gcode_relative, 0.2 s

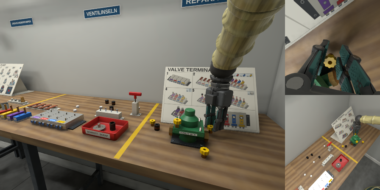R 907 -224 52, 0 1 -100, -58 -82 0, 26. Base. Camera 308 -229 321, 84 48 -26, 49 -87 -1

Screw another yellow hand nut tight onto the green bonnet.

G91 G1 X-1.5 Y5.3 Z39.7 A0.0 B0.0 C0.0 S16.7
